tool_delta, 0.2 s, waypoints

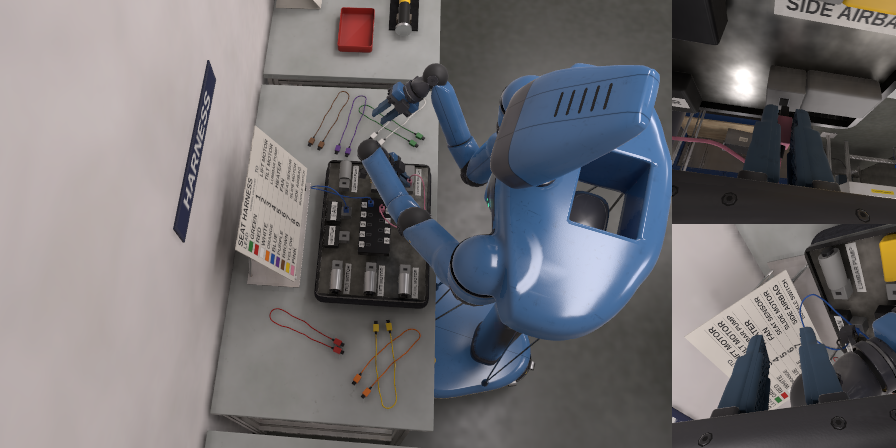R 67 1636 1089, -72 68 -14, 68 65 -33, 28. L 153 1840 961, 54 84 -5, 11 -1 99, 13. Base. Camera 1986, -4 91 40, 100 4 0

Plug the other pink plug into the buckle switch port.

R500500499 L501499499500499500487 B500500500
